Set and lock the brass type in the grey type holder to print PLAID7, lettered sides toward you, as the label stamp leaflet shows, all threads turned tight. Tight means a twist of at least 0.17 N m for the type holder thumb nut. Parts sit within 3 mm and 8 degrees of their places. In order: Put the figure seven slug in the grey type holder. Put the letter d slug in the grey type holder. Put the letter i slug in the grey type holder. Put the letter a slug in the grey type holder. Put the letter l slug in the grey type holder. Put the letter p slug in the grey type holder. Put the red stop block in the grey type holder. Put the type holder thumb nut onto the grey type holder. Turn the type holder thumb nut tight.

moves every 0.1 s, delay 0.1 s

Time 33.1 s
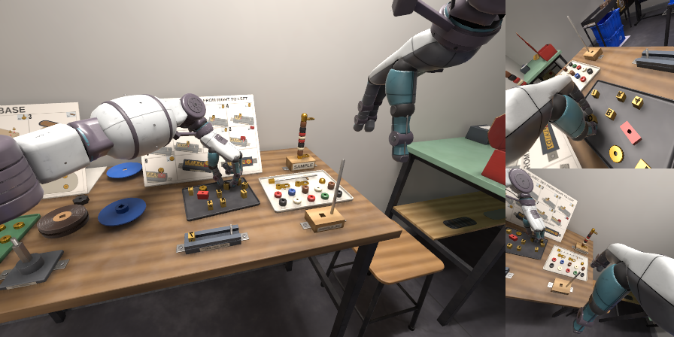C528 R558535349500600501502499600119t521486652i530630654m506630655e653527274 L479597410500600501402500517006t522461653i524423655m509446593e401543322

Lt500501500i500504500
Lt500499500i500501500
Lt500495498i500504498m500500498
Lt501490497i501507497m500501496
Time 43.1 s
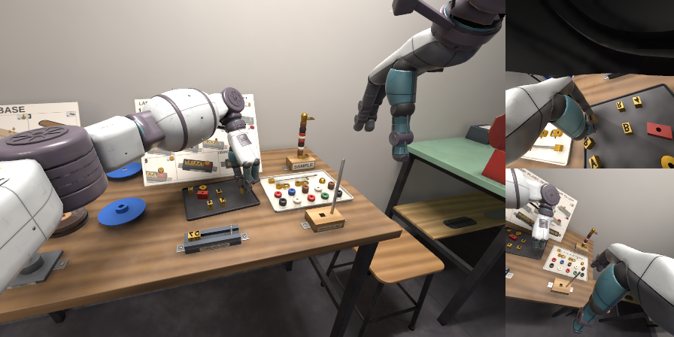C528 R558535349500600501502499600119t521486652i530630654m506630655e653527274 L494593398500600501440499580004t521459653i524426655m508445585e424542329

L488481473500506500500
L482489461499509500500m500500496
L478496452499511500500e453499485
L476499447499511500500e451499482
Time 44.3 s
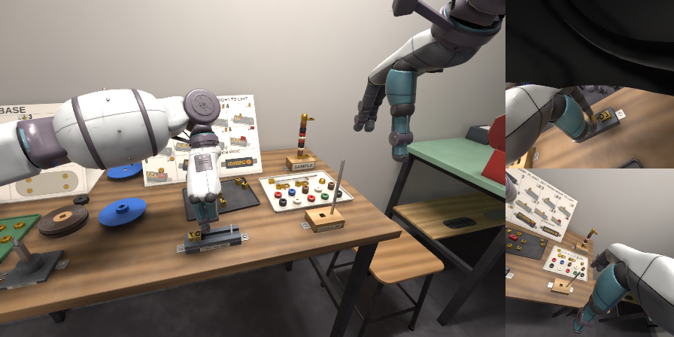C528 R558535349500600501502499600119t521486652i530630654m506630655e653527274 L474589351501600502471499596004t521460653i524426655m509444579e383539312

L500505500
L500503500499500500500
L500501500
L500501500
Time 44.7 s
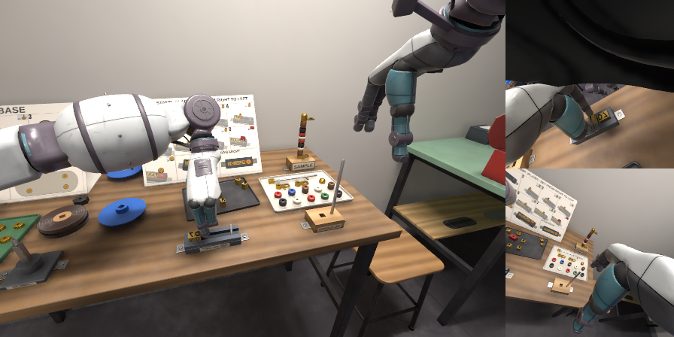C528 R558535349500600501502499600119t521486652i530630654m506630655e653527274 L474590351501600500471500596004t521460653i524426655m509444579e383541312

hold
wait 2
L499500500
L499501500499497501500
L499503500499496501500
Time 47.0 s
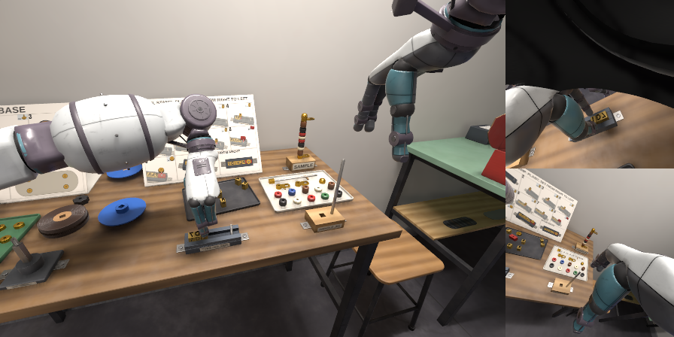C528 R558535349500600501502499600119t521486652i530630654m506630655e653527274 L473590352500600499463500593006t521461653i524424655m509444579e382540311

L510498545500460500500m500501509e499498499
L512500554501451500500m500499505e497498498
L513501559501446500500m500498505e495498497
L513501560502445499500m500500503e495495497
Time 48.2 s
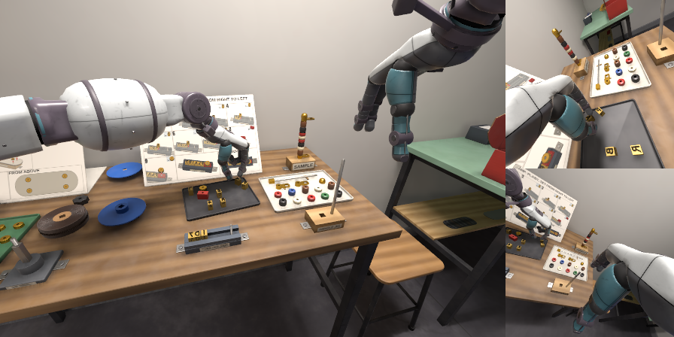C528 R558535349500600501502499600119t521486652i530630654m506630655e653527274 L486590413500600498425499434007t522461653i524422655m509445593e390526315

L501503507502493500500
L500503503
L500503501501499501500
L500502500
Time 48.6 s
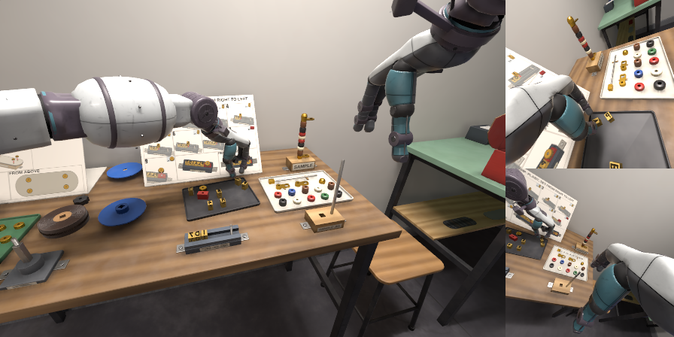C528 R558535349500600501502499600119t521486652i530630654m506630655e653527274 L487591418500600500435500424007t522461653i524422655m509446593e393524316

hold
hold
hold
hold
L500501500
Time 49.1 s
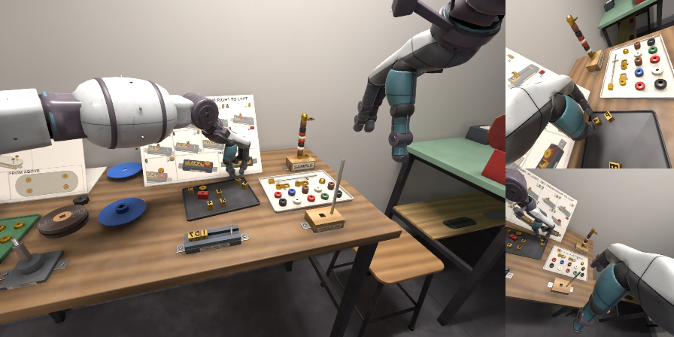C528 R558535349500600501502499600119t521486652i530630654m506630655e653527274 L487591418500600500436500424007t522461653i524422655m509446593e393524316

L500503499500500499500
L500506499
L500507500
L500506500
L501506500
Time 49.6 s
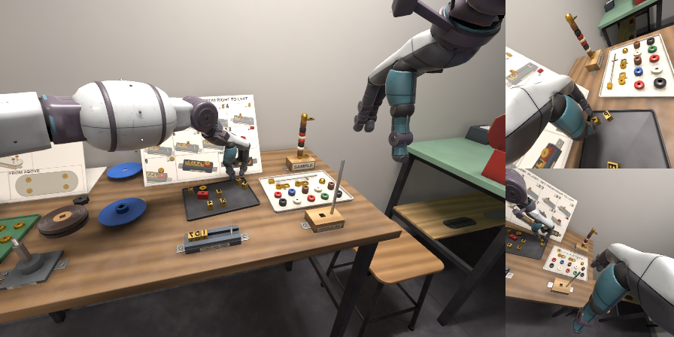C528 R558535349500600501502499600119t521486652i530630654m506630655e653527274 L487593417500600500436500424007t522461653i524422655m509446593e392525316

L500506500501500500500
L500506500
L500505500
L500504500
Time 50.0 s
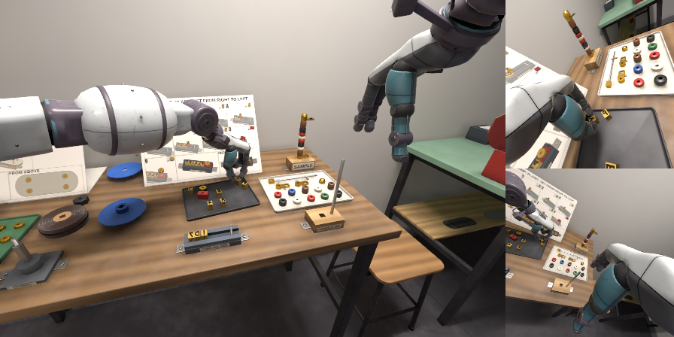C528 R558535349500600501502499600119t521486652i530630654m506630655e653527274 L487596417500600501436501424007t522461653i524422655m509446593e392526316

L500503500
hold
hold
hold
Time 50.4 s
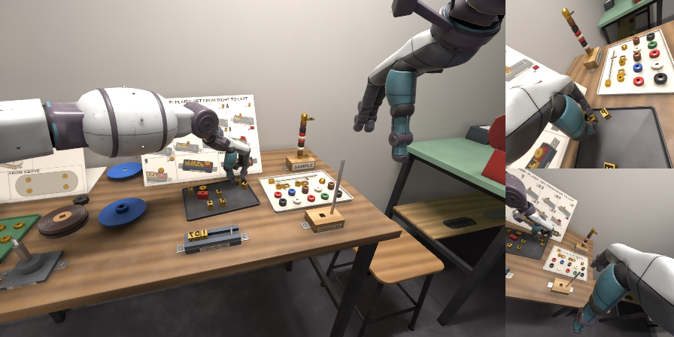C528 R558535349500600501502499600119t521486652i530630654m506630655e653527274 L487597417500600501436501424007t522461653i524422655m509446593e392527316

Lt500499500i500502500
Lt500496500i500505500
hold
Li501505500
Lt500501500i500501500
Lt500498499i501504498m500500499
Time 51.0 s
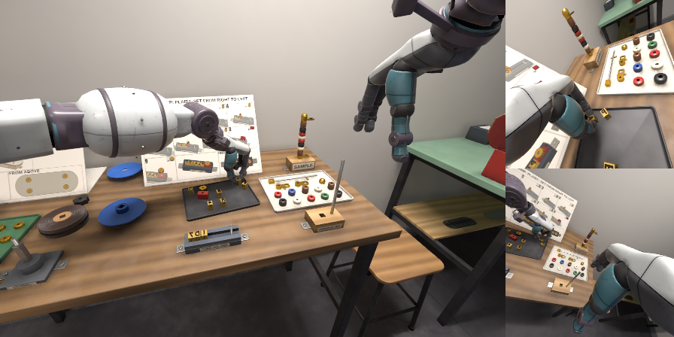C528 R558535349500600501502499600119t521486652i530630654m506630655e653527274 L487597417500600501436501424002t522458653i524426655m509446593e392527316

Lt501494498i501507497m500501496
Lt501491497i501509497
Lt501491498i501507498m500500496
L500498500m500500496
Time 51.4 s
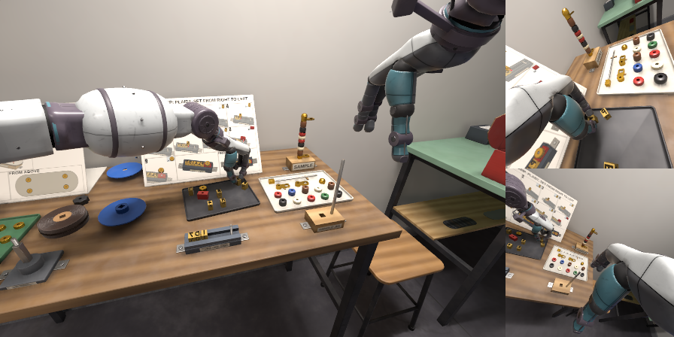C528 R558535349500600501502499600119t521486652i530630654m506630655e653527274 L487597417500600501436501424000t522458652i524428654m509446590e392527316

L499497500m500500496
L498497500t501493498i501508498m500500496
L498498500m500500496
L497499501
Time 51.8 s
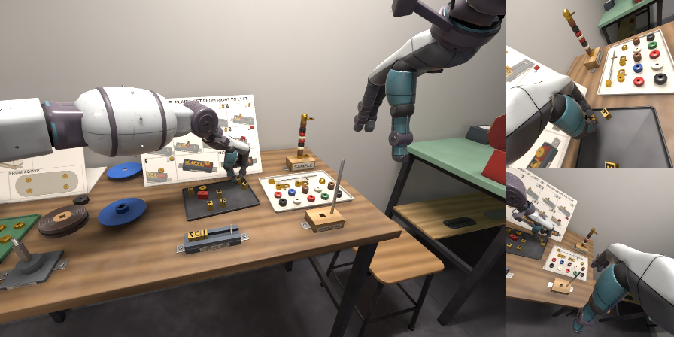C528 R558535349500600501502499600119t521486652i530630654m506630655e653527274 L487596417500600501436501424000t522457653i524428655m509446585e392527316

L497500501m500500496
L497501500e498497498
L498501500
L498501500t501492498m500499498
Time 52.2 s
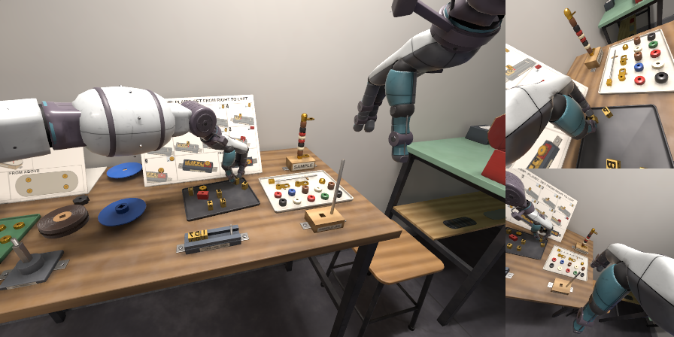C528 R558535349500600501502499600119t521486652i530630654m506630655e653527274 L486596418500600501436501423000t522458653i524428655m509446581e391526316

L499502500
L500502500
hold
hold
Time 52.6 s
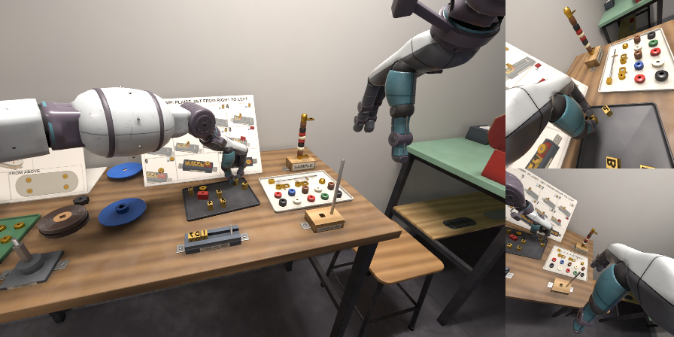C528 R558535349500600501502499600119t521486652i530630654m506630655e653527274 L485597418500600501436501423001t522458653i524428655m509445579e391527316

Lt501495499i501505499
Lt500499500i500501500
Lt500501500i500499500
hold
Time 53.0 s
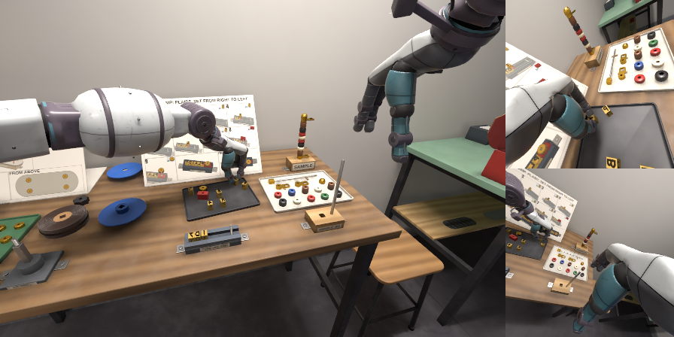C528 R558535349500600501502499600119t521486652i530630654m506630655e653527274 L485597418500600501436501424002t521458653i524427655m509445579e391527316

Lt500501500i500499500
Li500499500
Lt500504500i499496500
hold
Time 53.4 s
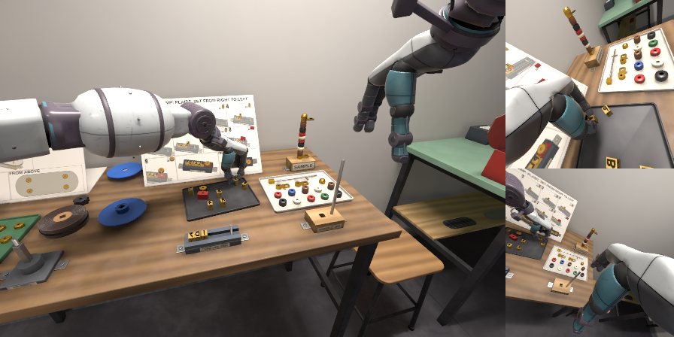C528 R558535349500600501502499600119t521486652i530630654m506630655e653527274 L485597418500600501436501424004t521460653i524426655m509445579e391527316

Lm500500501
Lt501500500i500498500m500503504
L500499500i500498500m500501509
L500495500500501500500t500500501m500501507
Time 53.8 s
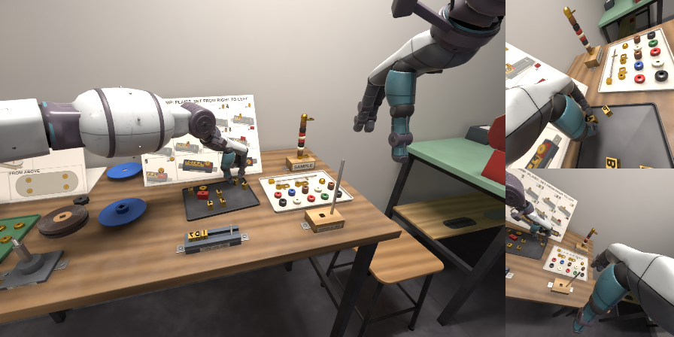C528 R558535349500600501502499600119t521486652i530630654m506630655e653527274 L485597418500600501436501424008t522463653i523422655m509447581e391527316

L500489500500505500500t500501500
L500485500500513500500m500500503
L500486500499522500500
L501491500499530500500m500500503
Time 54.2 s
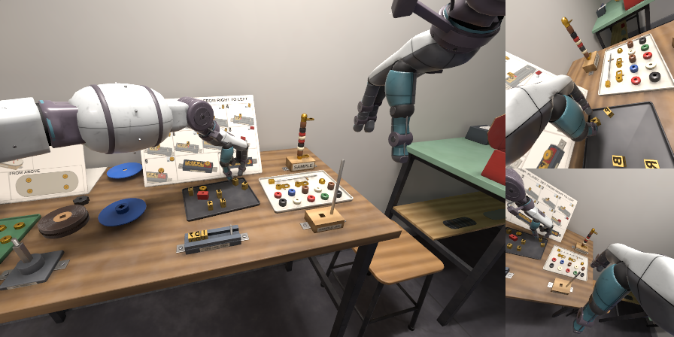C528 R558535349500600501502499600119t521486652i530630654m506630655e653527275 L485592418500600501427501432009t522463653i523421655m509447588e391527316

L501496501499535500500m500500503
L501499501499540500500
L501500501499543500500m500499502
L501500500499545501500e552513521
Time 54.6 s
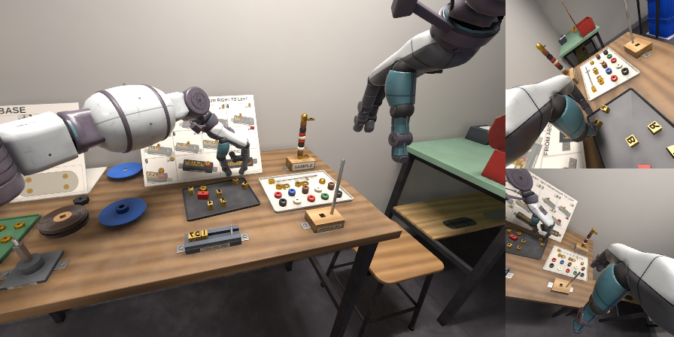C528 R558535349500600501502499600119t521486652i530630654m506630655e653527274 L486590418500600501403501477010t522464653i523421655m509447591e397538320

L501501500499546501500m500499501
L502500500499547501500
L502502500499542501500
L502501500499534502500
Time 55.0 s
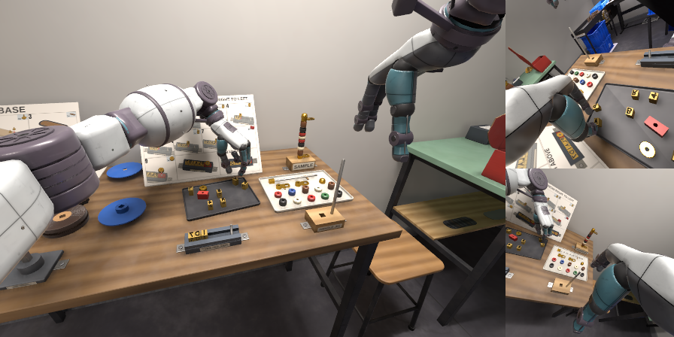C528 R558535349500600501502499600119t521486652i530630654m506630655e653527274 L486590418502600501409501541010t522464653i523421655m509446592e421542328

L501500499499522503500
L501499499500512503500
L499501499
L499503500
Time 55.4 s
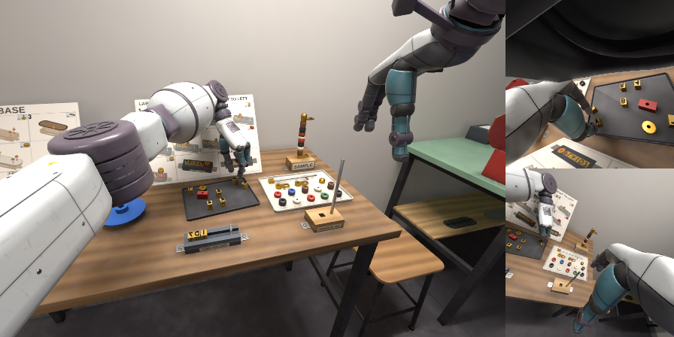C528 R558535349500600501502499600119t521486652i530630654m506630655e653527274 L486590418501600501423500564010t522464653i523421655m509446592e443541331

hold
L501502500
hold
hold
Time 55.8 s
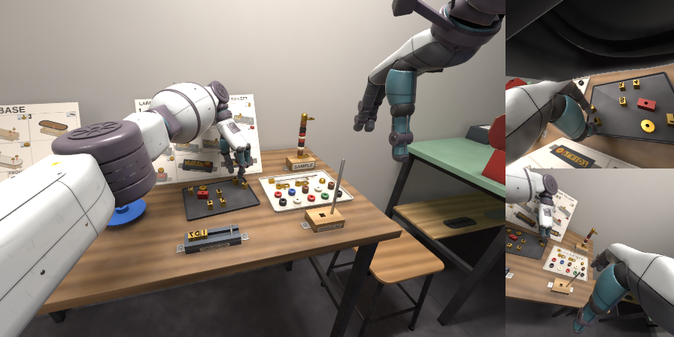C528 R558535349500600501502499600119t521486652i530630654m506630655e653527274 L486591417500600501423499564010t522464653i523421655m509446592e445541331

hold
L500501500500501500500
L500503499499502500500
L501505499499503500500
L501506499
